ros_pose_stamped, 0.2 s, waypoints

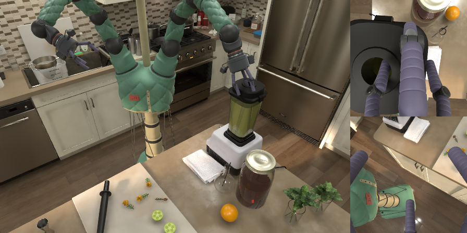R 491 -97 571, 4 83 -55, 96 11 24, 102. L 506 598 481, 37 39 -84, 92 -29 27, 59. Camera 1417 451 1013, -78 -14 -61, -16 99 -2
right_pose: {position: {x: 0.4914, y: -0.0972, z: 0.5711}, orientation: {x: -0.542, y: -0.695, z: -0.387, w: 0.271}}
right_gripper: {position: 0.1019}
left_pose: {position: {x: 0.5056, y: 0.5982, z: 0.4810}, orientation: {x: -0.754, y: -0.594, z: -0.277, w: 0.040}}
left_gripper: {position: 0.0590}

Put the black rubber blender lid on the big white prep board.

right_pose: {position: {x: 0.4906, y: -0.0980, z: 0.5714}, orientation: {x: -0.542, y: -0.695, z: -0.387, w: 0.271}}
right_gripper: {position: 0.1020}
left_pose: {position: {x: 0.5057, y: 0.5983, z: 0.4970}, orientation: {x: -0.758, y: -0.589, z: -0.279, w: 0.036}}
left_gripper: {position: 0.0502}
